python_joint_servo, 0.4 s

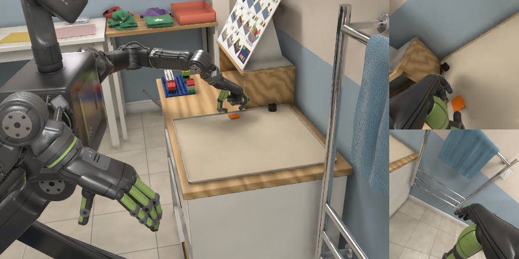R joints 117 114 -68 129 -79 98 -164, 240 -440 243, 0 0 -100, 100 0 0, 96, tips 15 -12 123, 21 106 124, 4 106 125, -13 107 122, -28 104 102. L joints 45 72 -47 110 52 -67 55, 492 375 26, 1 -8 -100, -96 -28 1, 27, tips 17 -18 107, 16 -76 108, 6 -43 74, -10 -40 66, -21 -39 59. Torso joints 300. Base. Camera 391 -976 679, -3 88 -47, 100 0 -6
right.servo_j([2.046, 1.993, -1.185, 2.246, -1.371, 1.706, -2.863])
right.gripper.move(0.096)
right.move_thumb(0.015, -0.012, 0.123)
right.move_index(0.021, 0.106, 0.124)
right.move_middle(0.004, 0.106, 0.125)
right.move_ring(-0.013, 0.107, 0.122)
right.move_little(-0.028, 0.104, 0.102)
left.servo_j([0.780, 1.259, -0.823, 1.916, 0.908, -1.162, 0.955])
left.gripper.move(0.027)
left.move_thumb(0.017, -0.018, 0.107)
left.move_index(0.016, -0.076, 0.108)
left.move_middle(0.006, -0.043, 0.074)
left.move_ring(-0.010, -0.040, 0.066)
left.move_little(-0.021, -0.039, 0.059)
torso.move(0.300)
base.move(0.000, 0.000, 0.000)

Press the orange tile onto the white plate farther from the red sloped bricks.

left.servo_j([0.749, 1.242, -0.837, 1.889, 0.875, -1.122, 0.961])
left.move_little(-0.021, -0.040, 0.059)
